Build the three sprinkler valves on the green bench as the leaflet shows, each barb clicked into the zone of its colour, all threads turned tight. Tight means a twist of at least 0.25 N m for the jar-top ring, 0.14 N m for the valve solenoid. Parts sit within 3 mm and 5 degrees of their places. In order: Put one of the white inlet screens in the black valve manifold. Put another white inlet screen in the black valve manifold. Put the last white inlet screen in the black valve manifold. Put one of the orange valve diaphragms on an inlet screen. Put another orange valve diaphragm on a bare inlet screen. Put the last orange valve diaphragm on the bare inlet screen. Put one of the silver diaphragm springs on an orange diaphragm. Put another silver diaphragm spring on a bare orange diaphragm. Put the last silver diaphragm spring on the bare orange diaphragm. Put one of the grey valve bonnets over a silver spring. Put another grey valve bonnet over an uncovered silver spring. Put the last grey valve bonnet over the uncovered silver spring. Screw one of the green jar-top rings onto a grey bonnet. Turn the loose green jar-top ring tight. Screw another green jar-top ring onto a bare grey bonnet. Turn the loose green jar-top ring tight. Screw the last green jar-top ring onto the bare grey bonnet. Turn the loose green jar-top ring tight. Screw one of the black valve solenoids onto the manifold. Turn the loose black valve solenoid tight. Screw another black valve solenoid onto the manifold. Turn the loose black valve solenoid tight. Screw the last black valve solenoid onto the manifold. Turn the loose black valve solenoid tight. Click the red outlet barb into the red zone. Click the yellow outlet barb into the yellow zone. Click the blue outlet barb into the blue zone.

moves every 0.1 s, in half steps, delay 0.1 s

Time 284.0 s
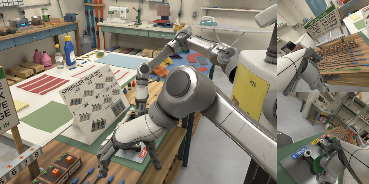C527 R510668509500600500493500400056t513514634i526587636m506587636r488546560e574582579 L498599344500600500600500503104t509510633i525388635m507387635r489387631e583575282

R500498497500392500500t500497500i500503500m500504500
R500498497501392499500t500500499r501499506
R500496500503392500500t500501500m500499500r501499505
R500496500504392499500r501498505
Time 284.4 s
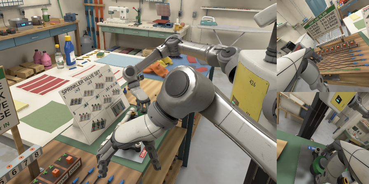C527 R510668509499600498569499427065t512510634i526591636m506592636r489545567e558589570 L498599344500600500600500503104t509510633i525388635m507387635r489387631e583574282

R501498499504392499500r500499503e424498437
R501498499504394499500
R501498499504394502500
R500498500504392502500
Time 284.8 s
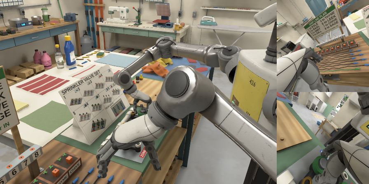C527 R510668509500600498600500500064t512511634i526591636m507591635r489543571e544589559 L498599344500600500600500503104t509510633i525388635m507387635r489387631e583574282

R500498500504392502500
R500498500503392500500
R500498500503392500500e479468475
R500496500503394503500
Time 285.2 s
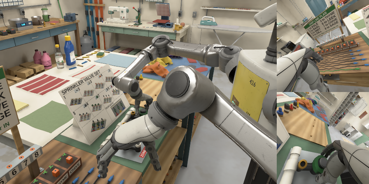C527 R510668509501600499568500573064t512511634i526591636m507591635r489544571e537585552 L498599344500600500600500503104t509510633i525388635m507387635r489387631e584574282

R501496501503394503500
R501496501501392501500
R501498501501392501500
R501498501500392503500
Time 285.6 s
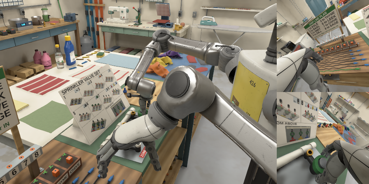C527 R510668509501600500493500600064t512511634i526591636m507591635r489544571e537578551 L498599344500600500600500503104t509510633i525388635m507387635r489387631e584574282

R500496500499392501500e541458535
R503498500499394501500t500501500i500499500m500498500
R503498500499394501500t501504500i500495500m500495500
R501496501497392503500
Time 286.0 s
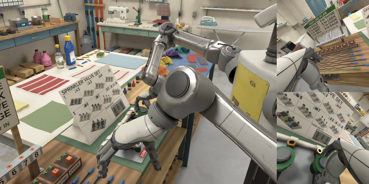C527 R510668509501600501422501563063t512511634i526590636m507590635r489544571e546569559 L498599344500600500600500503104t509510633i525388635m507387635r489387631e583574282

R501496501497392503500t501504500i500495500m500495500e588462555
R504496502497400503500t501504500i500495500m500495500
R503494500497438503500t501504500i499495500m500499500
R503496500497478503500t501504500i499499500
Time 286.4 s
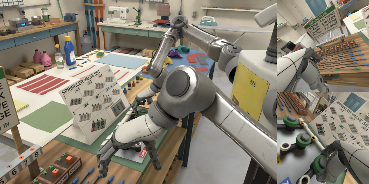C527 R510668509500600502400500493053t513516634i526586636m507585636r489544571e563562570 L498599344500600500600500503104t509510633i525388635m507387635r489387631e583574282

Rt500505499i499497499m500497499
Rt501517498i499491499m500491498r500500498
Rt502528494i499485497m500485496r500500497
R501496499t502531493i499483497m499484496r500500497
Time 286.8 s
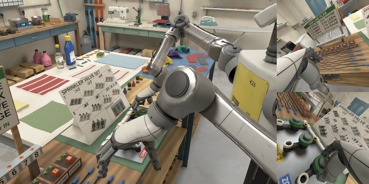C527 R510668509500600501401500489051t513518634i525585636m507585635r489544570e566561572 L498599344500600500600500503104t509510633i525388635m507387635r489387631e583574282

R501498499500524500500t502531492i499482497m499483495r500500497
R501498499500566500500t502531492r500500497e450518476
R501498499500596500500t502531492r500500497
R500498497500608500500t502531492r500500497
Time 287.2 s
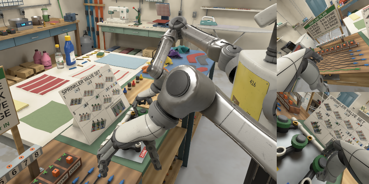C527 R510668509500600500402500522049t513518634i526584635m506584635r489544566e562563569 L498599344500600500600500503104t509510633i525388635m507387635r489387631e583574282

R500498497500608500500t502532492m500484496r500501497e411538435
R501498499503608500500t502532492r500501497
R501498499503608500500t502532492r500501497
R501498499501608499500t502532492r500501498
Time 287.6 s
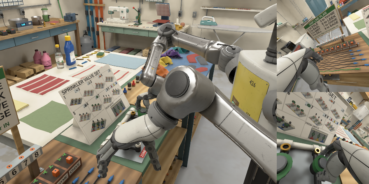C527 R510668509500600499450500586049t513518634i526584635m507583635r489545562e545571558 L498599344500600500600500503104t509510633i525388635m507387635r489387631e583574282

R500498500501608499500t502532492e461536462
R500498500501606499500t502532492r500502499
R500498500501608499500t502532492e482528481
R501498501500608500500t502532492e488514487 Le494502503
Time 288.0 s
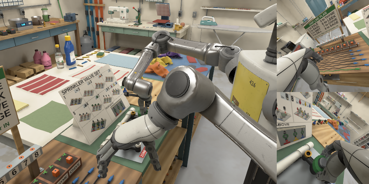C527 R510668509500600500528500596049t513518634i526584635m507583635r489546561e537579551 L498599344500600500600500503104t509510633i525388635m507387635r489387631e583574282

R501498501500608500500t502532492
R501498501500608500500t502532492
R501498501500608500500t502532492
R501498501500606500500t502532492e523520528
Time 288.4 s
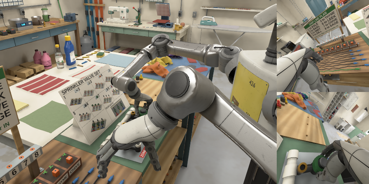C527 R510668508500600500590500544049t513518634i526584635m507583635r489547560e537584551 L498599344500600500600500503104t509510633i525388635m507387635r489387631e584574282

R503498503499606501500t502532492
R503498503499608501500t502532492
R503498503499608499500t502532492
R503498503497608500500t502533492
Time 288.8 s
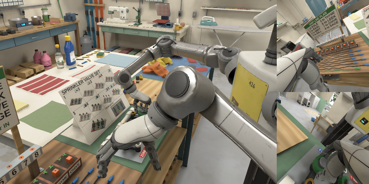C527 R510668509500600500594500465049t513518634i526583635m507583635r489547560e545587560 L498599344500600500600500503104t509510633i525388635m507387635r489387631e584575282

R504498502499608501500t502533492i498484497
R504498502499608501500t502533492
R504498502499608501500t502533492
R504498502499608501500t502533492
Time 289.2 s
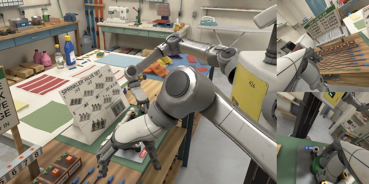C527 R510668509500600501539501408049t513517634i526583635m507583635r489547560e560586571 L498599344500600500600500503104t509510633i525388635m507387635r489387631e584575282

R504498502499608501500t502533492
R504498502499608501500t502533491
R506498500497584503500t500517497i499492499m500492498
R506498500497542503500t500499500i500499500m500499500
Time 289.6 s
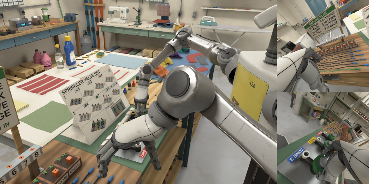C527 R510668509500600501461501408049t513518634i526584635m507583635r489547560e575580579 L498599344500600500600500503104t509510633i525388635m507387635r489387631e583575282

Ri500501500m500501500
hold
R504498499500478500500t500500499i500501500m500501500
R503498500500436500500t500499500i500501500
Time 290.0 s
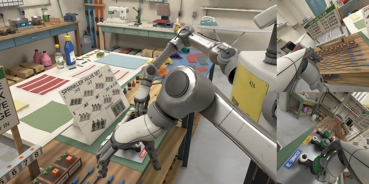C527 R510668509500600500454500411054t513515634i526586636m507585636r489547560e578577580 L498599344500600500600500503104t509510633i525388635m507387635r489387631e583575282

R503498500500408500500t499495500i500504500m500504500
R500500500500400500500t499493500i500507500m500507500r500498505
R499500499500400500500t499496500i500505500e420532462
R499498499501400499500t500499500i500501500m500502500r500499506
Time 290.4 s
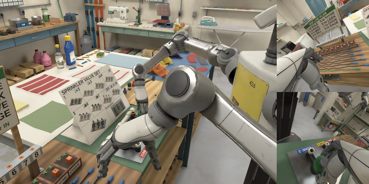C527 R510669509499600499520499402064t512510634i526591636m507591636r489546563e570585577 L498599344500600500600500503104t509510633i525388635m507387635r489387631e583575282

R501496499503400500500t500501500r500499506
R501498499503398500500r500499505
R501498499503398500500t500501500r500499504
R500498500504400499500
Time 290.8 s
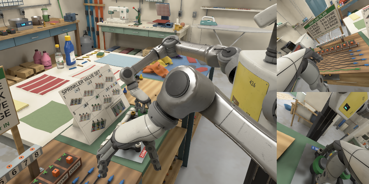C527 R510668509499600498582499443064t512510634i526591636m507591636r489544570e554589567 L498599344500600500600500503104t509510633i525388635m507387635r489387631e583574282

R500498500504400499500e434492442
R501498499504400502500
R501496499504398502500
R500496500503398500500
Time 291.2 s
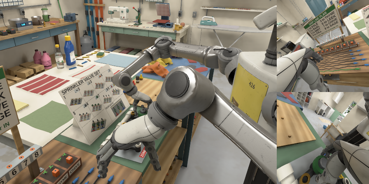C527 R510668509500600498597501526064t512511634i526591636m507591636r489544571e540587555 L498599344500600500600500503104t509510633i525388635m507387635r489387631e583575282

R501498501503400500500
R500498500504400502500
R500496500503400503500e485470481
R501498501501400501500
